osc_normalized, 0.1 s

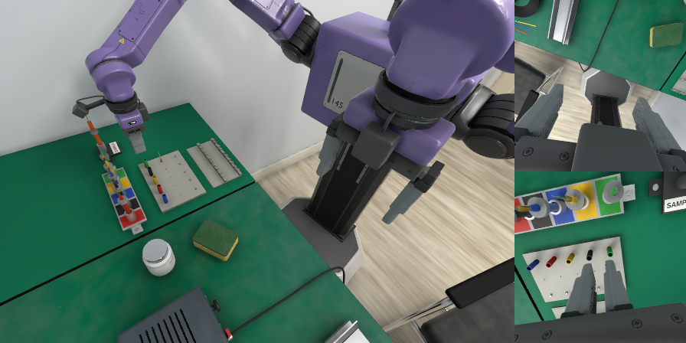R 538 -385 112, 0 0 -100, -17 -98 0, 16. L 431 137 340, 0 0 -100, 0 -100 0, 94. Base. Camera 692 182 600, -51 -44 -74, -71 70 7

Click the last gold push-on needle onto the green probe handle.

[-0.069, -0.009, -0.086, 0.000, 0.000, 0.000, 0.66, 0.000, 0.000, 0.000, 0.000, 0.000, 0.000, -1.00, 0.000, 0.000, 0.000]
